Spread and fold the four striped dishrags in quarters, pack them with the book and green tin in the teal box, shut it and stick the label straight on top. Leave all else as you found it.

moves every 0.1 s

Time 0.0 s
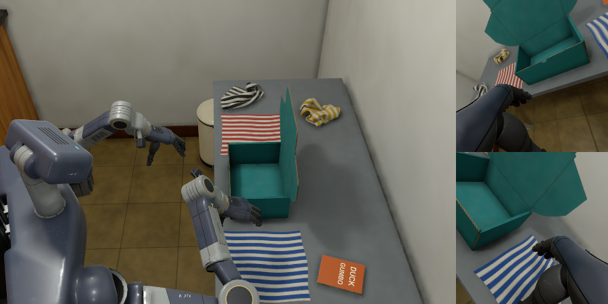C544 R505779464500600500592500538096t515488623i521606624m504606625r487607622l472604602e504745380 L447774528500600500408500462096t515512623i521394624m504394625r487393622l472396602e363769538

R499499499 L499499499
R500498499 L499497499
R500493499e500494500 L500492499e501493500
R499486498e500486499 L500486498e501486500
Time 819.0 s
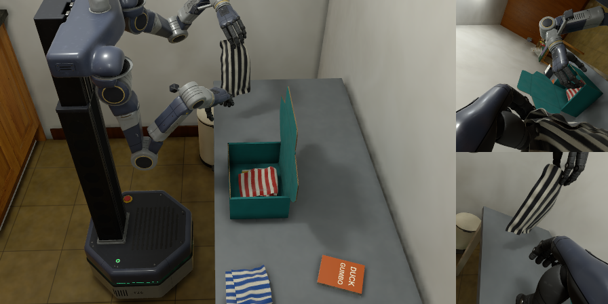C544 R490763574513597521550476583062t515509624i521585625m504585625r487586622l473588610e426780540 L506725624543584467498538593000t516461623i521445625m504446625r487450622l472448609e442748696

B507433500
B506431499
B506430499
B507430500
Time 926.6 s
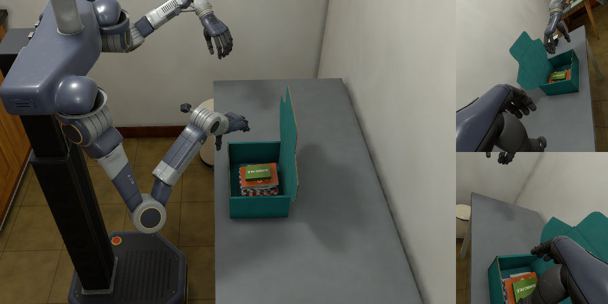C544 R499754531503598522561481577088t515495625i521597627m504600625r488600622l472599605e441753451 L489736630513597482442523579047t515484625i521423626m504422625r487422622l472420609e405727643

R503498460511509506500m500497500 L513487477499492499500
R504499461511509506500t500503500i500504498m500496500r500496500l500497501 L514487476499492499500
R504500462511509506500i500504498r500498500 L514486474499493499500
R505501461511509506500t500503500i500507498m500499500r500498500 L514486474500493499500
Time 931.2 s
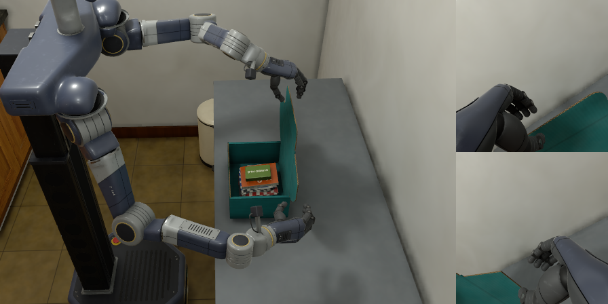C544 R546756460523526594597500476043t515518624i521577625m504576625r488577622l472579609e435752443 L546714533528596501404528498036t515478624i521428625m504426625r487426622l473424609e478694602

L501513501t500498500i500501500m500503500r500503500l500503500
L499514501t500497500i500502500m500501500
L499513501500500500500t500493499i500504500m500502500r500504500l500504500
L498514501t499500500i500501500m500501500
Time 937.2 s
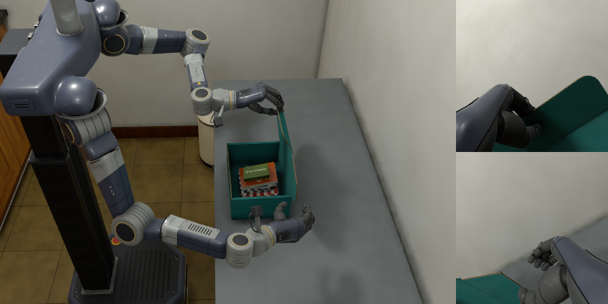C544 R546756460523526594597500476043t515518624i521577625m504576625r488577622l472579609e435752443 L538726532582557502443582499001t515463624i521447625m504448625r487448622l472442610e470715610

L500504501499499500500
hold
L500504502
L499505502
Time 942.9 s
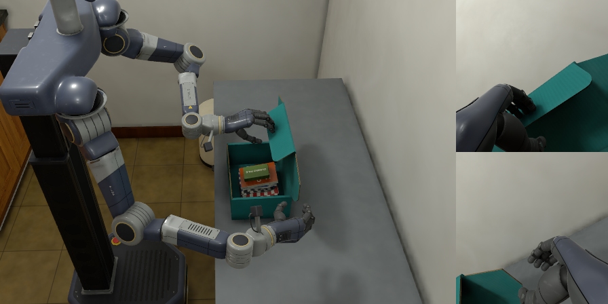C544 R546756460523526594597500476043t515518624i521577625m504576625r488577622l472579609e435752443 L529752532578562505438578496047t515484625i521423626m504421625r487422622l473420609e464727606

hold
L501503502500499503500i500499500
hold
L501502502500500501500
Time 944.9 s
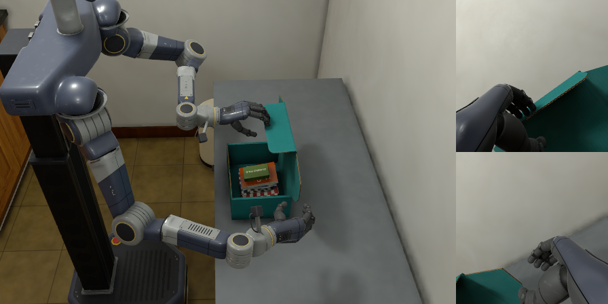C544 R546756460523526594597500476043t515518624i521577625m504576625r488577622l472579609e435752443 L524744532576565505435576496046t515484625i521423625m503423625r487422622l473420609e465725607

hold
hold
L498495501
L496491501500500499500m501500500
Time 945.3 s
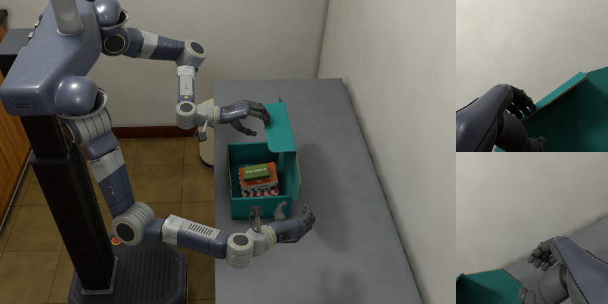C544 R546756460523526594597500476043t515518624i521577625m504576625r488577622l472579609e435752443 L524743532576565505435576496046t515484625i521422625m503423625r487422622l473420609e466725607

L495487500
L494485500
L491487502499501499500
L489490505497501500500
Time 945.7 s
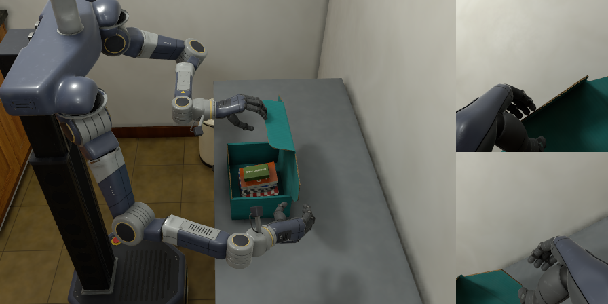C544 R546756460523526594597500476043t515518624i521577625m504576625r488577622l472579609e435752443 L521737532577564504436577496047t515484625i521422626m504423625r487422622l473420609e466724608

L484493513494501502500e493498516
L480496522491502503500
L481498529489503504500
L484499533487504505500e467496544
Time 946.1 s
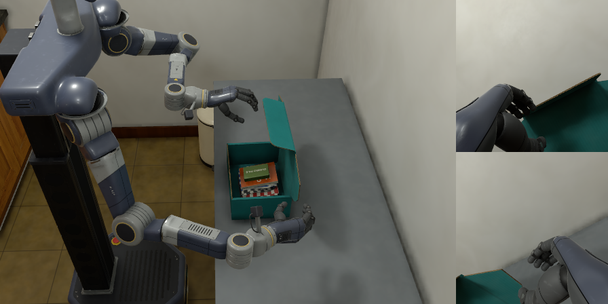C544 R546756460523526594597500476043t515518624i521577625m504576625r488577622l472579609e435752443 L514736542573568491432572488047t515484625i521422626m504423625r487422622l473420609e459724619

L490500534486504505500e463490544
L496501533487503504500e461488541
L499504533488503505500e457487537
L499506533487504505500e453484534
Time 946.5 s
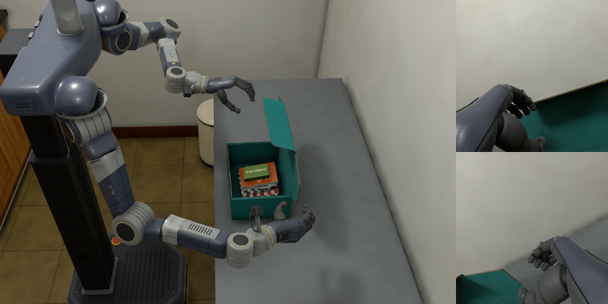C544 R546756460523526594597500476043t515518624i521577625m504576625r488577622l472579609e435752443 L512737556567570474425563478047t515484625i521422626m504423625r487422622l473420609e441719638

L499507534486504505500e450483530
L499508535486503505500e450485523
L498509535487503505500e451487517
L498510533487504505500e453491511
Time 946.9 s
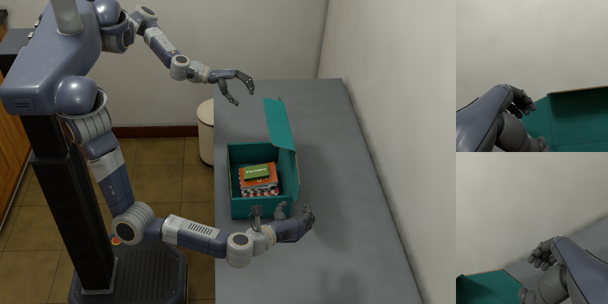C544 R546756460523526594597499476043t515518624i521577625m504576625r488577622l472579609e435752443 L512741570559567456420551470047t515484625i521422626m504423625r487422622l473420609e419712649

L499510531486504505500e458496505
L500510530486504505500e464500501
L501510528486504505500e472502499
L503509527486504505500
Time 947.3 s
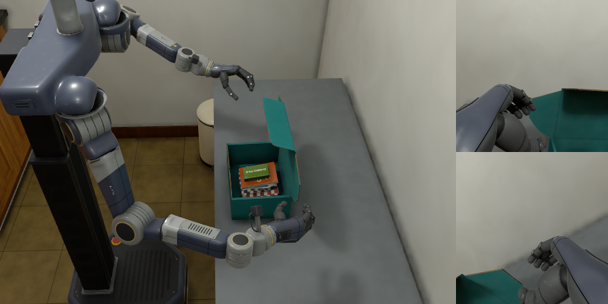C544 R546756460523526594597500476043t515518624i521577625m504576625r488577622l472579609e435752443 L512746583551560438414537465047t515484625i521422626m504423625r487422622l473420609e402712650

L507510528486504505500
L511510528486504505500t500498500i500501500r500501500l500501500
L515510526486504505500t500499500m500501500
L518511523486504504500t500499500m499500500
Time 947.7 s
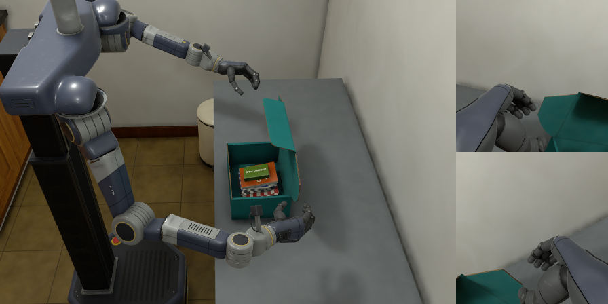C544 R546755460523526594597500476043t515518624i521577625m504576625r488577622l472579609e435752443 L518750595542549424409523464045t515483625i521423626m504423625r487423622l473421609e400715649

L521510519487504504500m500501500
L522509514487503505500
L522508507489503504500
L521507503490502503500e527508495
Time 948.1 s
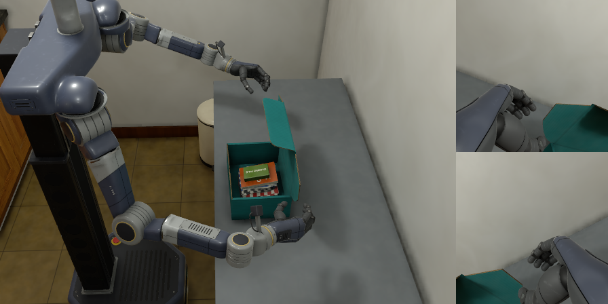C544 R546756460523526594597500476043t515518624i521577625m504576625r488577622l472579609e435752443 L528754600535536413406510466045t515483625i521423626m504424625r487423622l473421609e411718648

L521505501491502503500e526508494
L521504500493502503500e526506493
L519502500495501502500
L516502501496501501500
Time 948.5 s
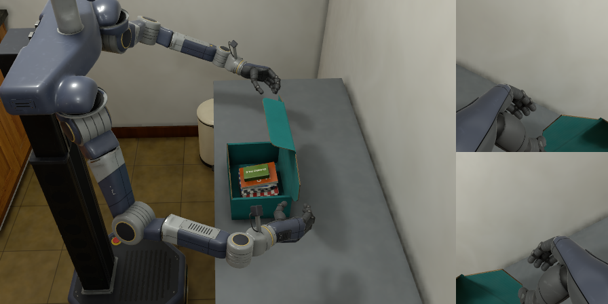C544 R546756460523526594597500476043t515518624i521577625m504576625r488577622l472579609e435752443 L537756600531528409405502468045t515483625i521423626m504424625r487423622l473421609e422720645

L513502501497501501500
L509500500498500501500
L504499499
hold
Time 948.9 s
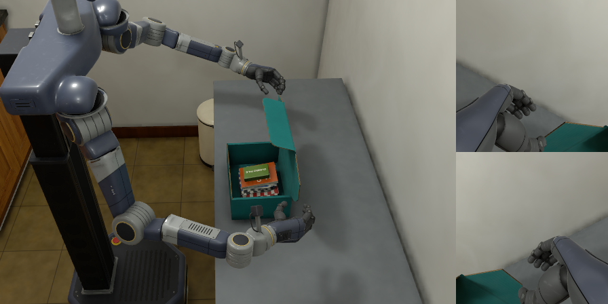C544 R546756460523526594597500476043t515518624i521577625m504576625r488577622l472579609e435752443 L541756600530526408405500469045t515483625i521423626m504424625r487423622l473421609e427721644

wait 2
L499500500
hold
R500499501i500499500r499499500l500499500 L499499498499500500500t500499500i500501500m500501500r500501500l500501500
R501498504 L500497496499499500500
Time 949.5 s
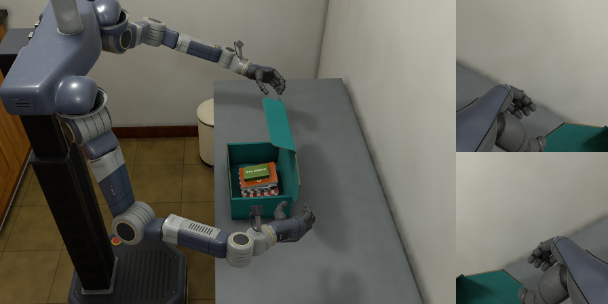C544 R546755461523526594597500476043t515518624i521576625m504576625r487577622l472578609e435752443 L541756599531525408405500468044t515483625i521424626m504424625r487423622l473421609e427721643

R503496507t500502500i500499500r500497500l500498500 L502496493500498500500t500496499i500502500r500502500l500502500
R505495511500501501500t500508499i500496499m500498499r500498500 L503495491500497500500t501492499i500504500m500501500r500502500
R506495513t500501500i500499500m499500500r500497500l500497500 L503494488t500498500i500501500r500503500l499503500
R505496515500501500500t500504500i500497500m500498500 L503494487500498500500t500495500i500503500m500502500
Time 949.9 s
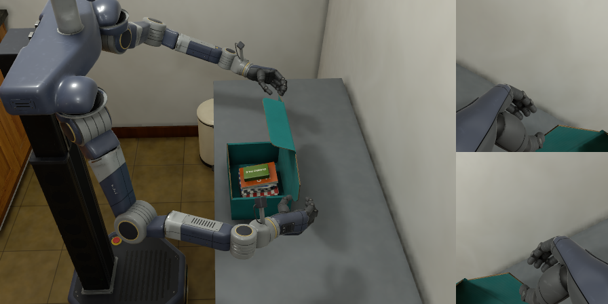C544 R549754466524526594597500475038t515522624i521574625m504575625r487574622l472576609e437752444 L543754595533525409406500465037t515478624i521426626m504425625r487426622l472424609e427721643

R504497515t500500501m500498501r500497500l500497500 L502496486500498500500t500501500i500501500m499500500r500503500l500503500
R501498515t500499500i499500500m500501500 L501498486t500496499i500504499m500501500
R499498515t500504500i500497500m500499500r500497500l500497500 L500498485t500499500i500503500m500503500r500503500l500503500
R498499515t500502500m500496500 L499499484m500505500
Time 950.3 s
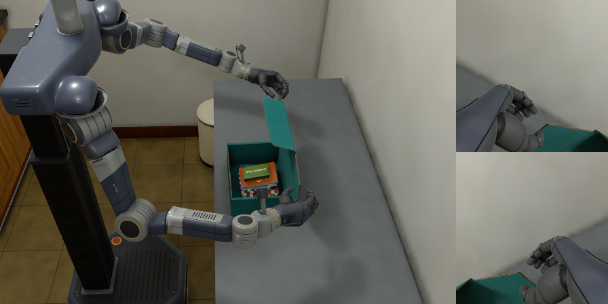C544 R550753473524526593597500475034t515524624i521571625m504574625r487571622l472572609e437753446 L544753589535525410407500464031t515475624i521430625m504428625r487429622l473427609e428721643

R498499516t500503500i500495500r500497500l500497500 L499499483t500499500i500503500r500503500l500503500
R499499516i500497500m500495500e499502501 L499499484t500499500i500501500m500499500
R499499513i500499500m500499500r500498500l500498500 L500499486t500495499i500503499m500500499r500502500l500503500
R498500509t500506499i500498499m500499499 L500499489t500501500i500501500m500501500l500502500
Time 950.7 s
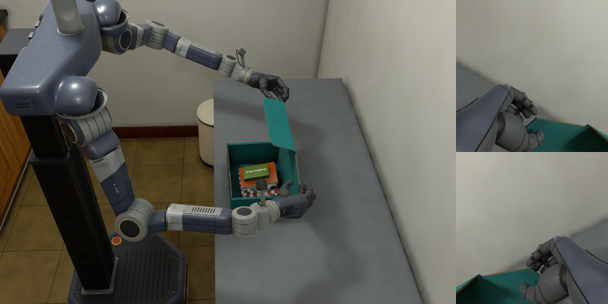C544 R550753479524526593597500475028t515525624i521568625m504569625r487568622l472570609e436754448 L544753582535525410407500464027t515473624i521433625m504430625r487432622l473430609e429723642

R498499506t500501500i500499500m500499500 L499499493t500497500i500502500m500502500r500501500
Rt500506499i500496500m500497500 Lt500493499i500504500m500503500
Rt500499501i500500501 Lt500500501i500500501m500502500
R499500500t500503500i500499500m500499500 Lt499500500i500501500m500501500
Rt500497501i500502500 L499499499t500504501i500498500m500501501
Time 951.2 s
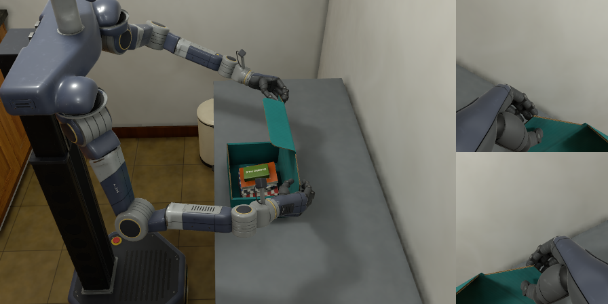C544 R550753480524526593597500475022t515529624i521565625m504567625r487568622l472570609e435754448 L544753581535525410407500464023t515471624i521435625m504432625r487432622l473431609e430723641

Ri500501500
hold
R499499498 Lt500501500
hold
hold
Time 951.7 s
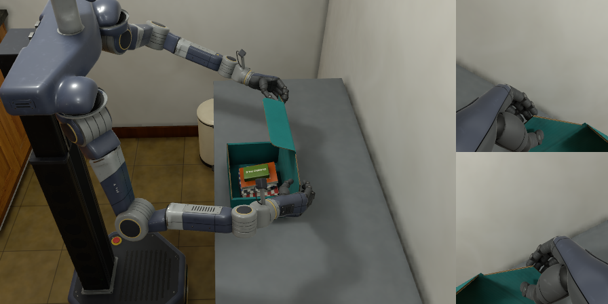C544 R550753480524526593597500475025t515527625i521567625m504567625r487568622l472570609e435754448 L544753581535525410407500464025t515473624i521433625m504433626r487432622l473431609e430723641

hold
Rt500506500i500495500m500495500r500495500l500495500 Lt500495500i500505500m500506500r500506500l500505500
hold
Ri500495500m500495500r500495500l500495500 Lt500495500i500505500m500506500r500506500l500505500
Rt500505500i500495500m500495500r500495500l501495500 Lt500496500i500505500m500506500r500506500l500505500
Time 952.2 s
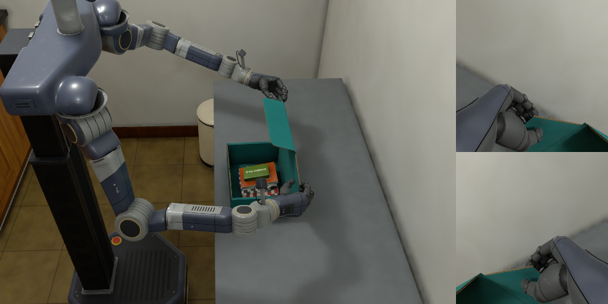C544 R550753480524526593597500475015t515532625i521562625m504562625r487563622l472565609e435754448 L544753581535525410407500464015t515468624i521438625m504439626r487438622l473436609e430723641

Rt500505500i500495500m500495500r500495500l500495500 Lt500496500i500505500m500506500r500506500l500505500
Rt500505500i500494500m500495500r500495500l500495500 Lt500496500i500505500m500506499r500506500l500505500
Rt500505500i500494500m500495500r500494500l500495500 Lt500495500i500505500m500506499r500506500l500505500
Rt500505500i500494500m500495500r500497500l500495500 Lt500495500i500505500m500505500r500503499l500505500
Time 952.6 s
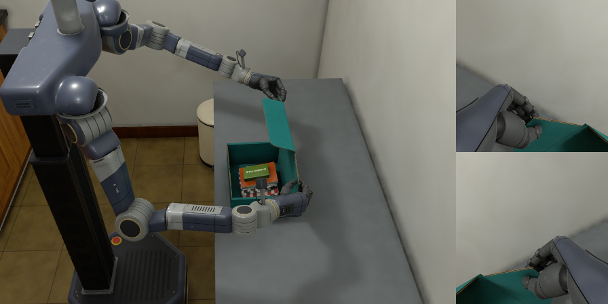C544 R550753480524526593597500475003t515537625i521555626m504556625r487557622l472558609e435754448 L544753581535525410407500464004t515464625i521444626m504446625r487445622l473442609e430723641

Rt500500499i500495500m500495500r500500499l500495500 Lt499500500i500506500m500501500r500500499l500505500
R499500500t500504498i500498499m500499499r500498499l500494500 Lt500495498i500501499r500502499l500506500
Rt500509497i500496498m500499499 Lt501491497i500502498m500502498
Rt501514496i500496498m500499499 Lt501489496i500502498r501502499
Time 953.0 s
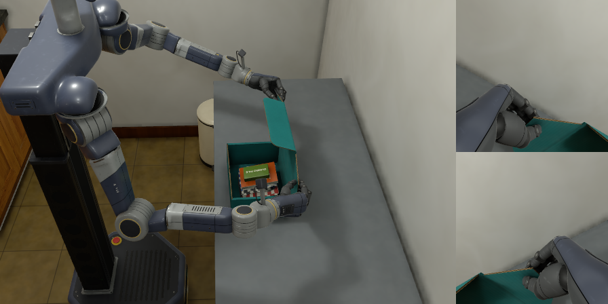C544 R550753480524526593597500475001t515538624i521552626m504554625r487556622l472552609e435754448 L544753581535525410407500464001t515463624i521448625m504447625r487445622l473449609e430723641

Rt501512496m500498499 Lm500503498r501503499
Ri499495498r501498499 Li500504498m500504498l500501500
Lr500502499
Li499504499r500502499
Li499503499
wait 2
L498499501500499500500
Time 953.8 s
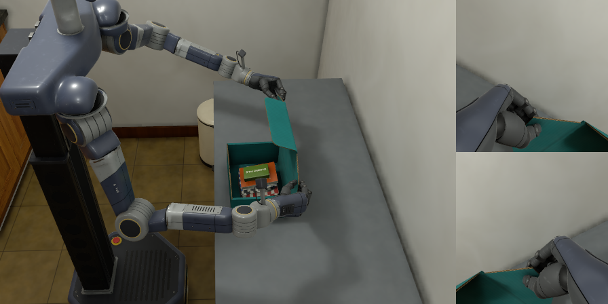C544 R550753480524526593597500475000t515539624i521553626m504554625r488556622l472551609e436754448 L544753581535525410407500464000t515462624i520448624m503447625r487445622l473450609e430723641

R498499500501502500500 L498499500500498500500
R497499500501504500500 L498499500500497500500
R497500500500505500500 L497499500500495500500
R496500500500506501500 L496499500500494500500
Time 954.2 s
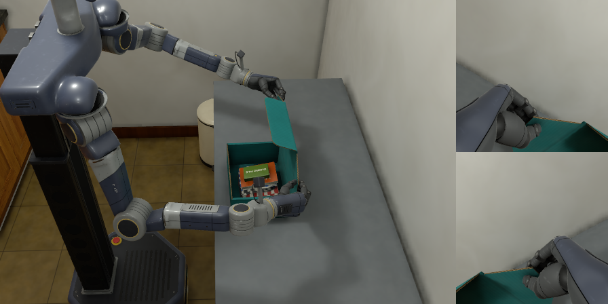C544 R550753480529526592595500470000t516539624i521552625m504554625r488556622l472552609e433755449 L544753581539525412409500460000t515462624i520448624m503447625r487445622l473450609e428725641

R495500500501507501500 L495500499500493500500
R495500500501508500500 L495500499500492501500
R494500501501508500500 L494500499501491501500
R493500501501508500500 L494500499501491500500
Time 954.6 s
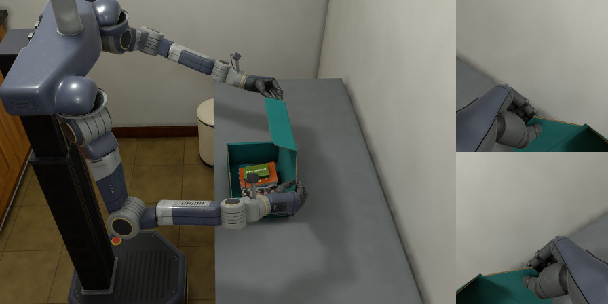C544 R548753480539526588591500460000t515539624i521552625m504554625r488556622l472552610e428758453 L542753581549526417414500449000t515462624i520448624m503447625r487445622l473450609e424729640

R493500501500508500500 L494500498500492500500
R493500502500509500500 L493500498500492500500i500502500m501505498
R493499502501509500500t500510497i500496498l502498499 L493500498500492500500
R493499502501508501500 L493500498500492500500
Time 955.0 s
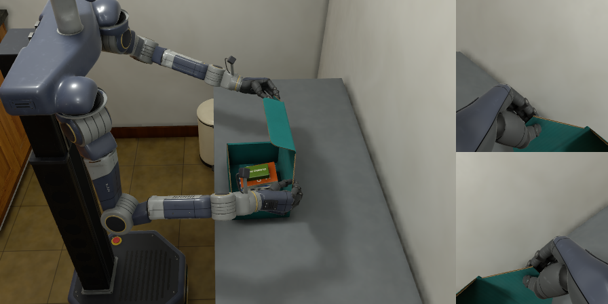C544 R546753480550526582585500448000t515539624i521552625m504555625r488557622l471552610e422761459 L540753580559526424421501439000t515462624i521448625m504447626r487444622l473450609e418737635

R493499502501507501500 L493500497500492500500
R493499503500507500500 L493500497500493500500
R493499503500506500500 L493500496500494501500
R492500503501506500500 L493500496499494501500e495509491
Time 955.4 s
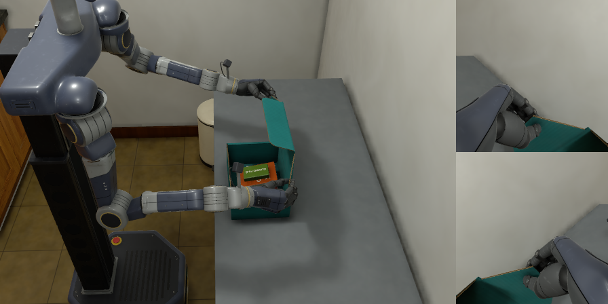C544 R544753481559526577579500439000t515539624i521553625m504555626r487558622l472552609e417762464 L538753580567526431428500430000t515462624i521448625m504446626r487443623l473450609e414743630

R493499503501506500500 L493499496499495500500t501491498m500506497r501505498
R493499503500504500500 L493500496500495500500
R493499503501504500500 L493500495500496500500
R493499503501504500500t501509497m500496498r500495498l502498500 L493499495500496500500
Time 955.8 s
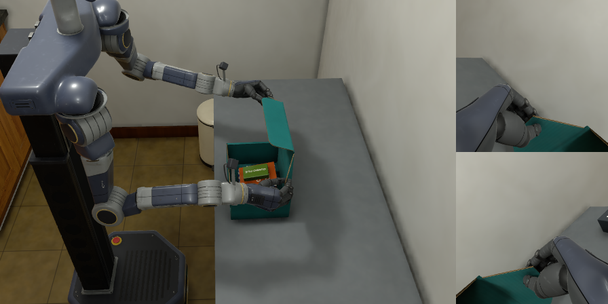C544 R541753481564526572574500433000t515539624i521553625m504555626r487558622l471551609e413763468 L535753579572526436434500425000t515462624i521448625m503446626r487443623l473450609e411748625

R493499504501503500500 L494499495500496500500
R494499504501503500500 L494500495500497500500
R494499504501503500500 L494499495500498500500
R494499504 L495499495499498500500
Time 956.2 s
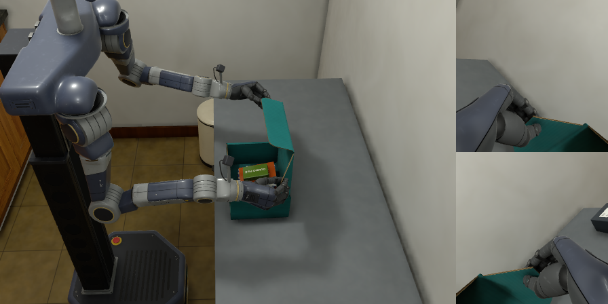C544 R539753482568526568571500429000t515539624i521553625m504555626r487557622l472550609e410763470 L533753578576526440438501422000t515462624i521448625m503447626r487444622l473450609e408751620

R495499504501501500500 L496499495
R496499504 L496499496500499500500m501507496
L497499496
R499499502501500499500
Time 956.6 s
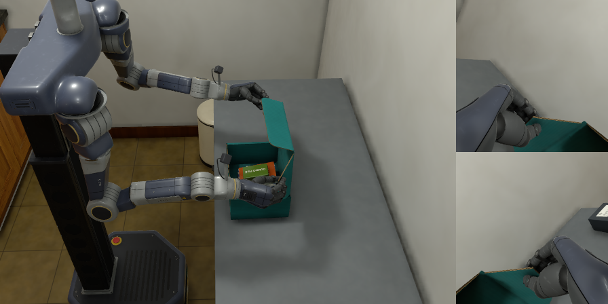C544 R537753483569526567570501428000t515539624i521553625m504555625r487557622l471549609e409763472 L532753577577526442440501420000t515462624i521448625m504447625r487444622l473450609e407753618

L499499498
hold
hold
R498499502 L499499498
L498499497
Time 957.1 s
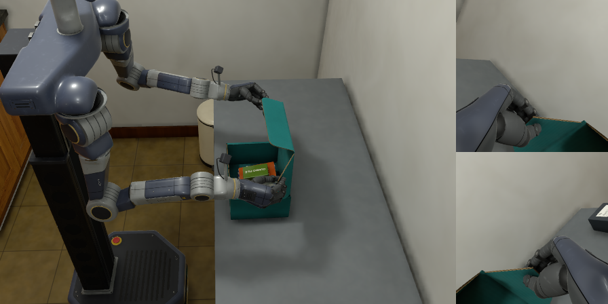C544 R537753483569526567569501428000t515540624i521553625m504555625r487557622l472549609e408763472 L532753577577526442440501420000t515462624i521448625m504447625r488445622l473450609e407753618

R497498503 L497499496
R496498504500501499500 L497499496
R496498504 L496499495499499501500
R495498505 L495499494
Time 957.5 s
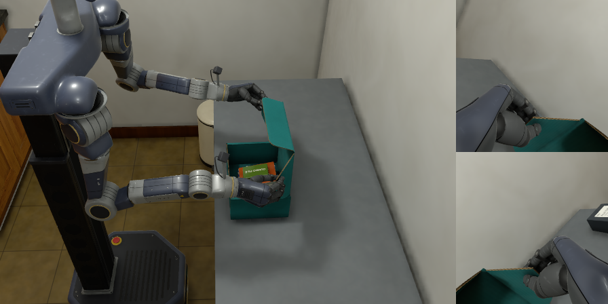C544 R536753484570526566568500427000t515540624i521554625m504555625r487556622l472548609e407763473 L531753576577526442440500420000t515462624i521448625m504447625r488445622l473450609e406753617

R494499506501500499500i499494498m501495497r501496498l502502500 L495499493
R494499507501501499500 L494499493
R494498508 L494499492500499500500e498503495
R494498508 L495499492e499503493
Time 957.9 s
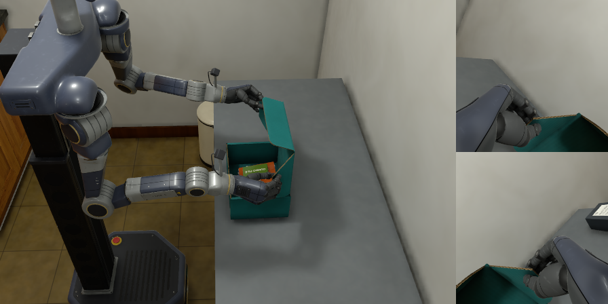C544 R534753486571526565567500426000t515540624i521554626m504554625r488555621l472549608e404763474 L529753573578526444441500419000t515461624i521447625m504448625r488446621l473450609e405754615

R494499508500501500500 L495499491499499499500r500501500e499503493
R494499508t501508498m500497499r500499500l500502501 L494499491e498504493
R494499508 L494499491500500500500
R494499508r500501500 L495499491
